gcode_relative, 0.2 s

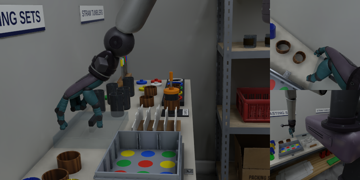R 646 209 103, -1 0 -100, 100 7 -1, 82, tips 15 -2 124, 24 95 126, 6 95 125, -10 40 66, -22 39 59. Base. Camera 365 945 385, 17 -95 -25, -99 -16 -5

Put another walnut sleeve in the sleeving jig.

G91 G1 X11.8 Y26.3 Z-18.5 A0.0 B0.0 C0.0 S81.3
